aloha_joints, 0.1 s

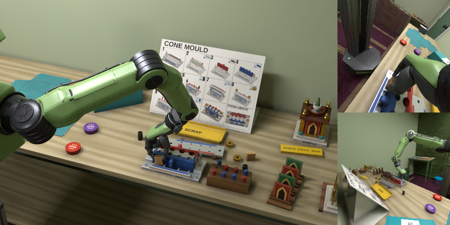R joints -58 139 86 54 50, 436 -346 61, -6 -11 -99, -17 98 -10, 14, tips 16 27 124, 15 66 125, 7 45 63, -10 43 56. Torso joints 632. Base. Camera -717 -1021 1180, 72 39 -57, 49 -87 1
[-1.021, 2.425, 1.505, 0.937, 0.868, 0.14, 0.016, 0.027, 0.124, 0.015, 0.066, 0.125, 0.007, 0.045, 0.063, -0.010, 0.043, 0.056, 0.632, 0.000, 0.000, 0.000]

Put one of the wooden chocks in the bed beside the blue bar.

[-1.017, 2.427, 1.525, 0.922, 0.871, 0.00, 0.016, 0.045, 0.119, 0.017, 0.049, 0.120, 0.007, 0.045, 0.063, -0.010, 0.043, 0.056, 0.632, 0.000, 0.000, 0.001]
